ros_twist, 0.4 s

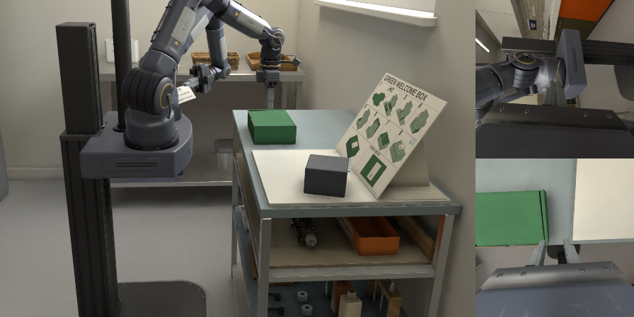R 440 104 155, 0 -1 -100, 5 -100 1, 36. L 155 356 167, -62 -77 -15, 11 10 -99, 0. Base. Camera 198 -1559 554, 8 94 -34, 100 -8 2

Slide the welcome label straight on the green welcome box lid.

right_twist: {linear: {x: 0.088, y: 0.138, z: -0.009}, angular: {x: 0.00, y: 0.00, z: -0.10}}
right_gripper: {position: 0.036}
left_twist: {linear: {x: 0.255, y: -0.164, z: -0.002}, angular: {x: -0.04, y: 0.04, z: 1.32}}
left_gripper: {position: 0.000}
cmd_vel: {linear: {x: 0.000, y: 0.000}, angular: {z: 0.000}}
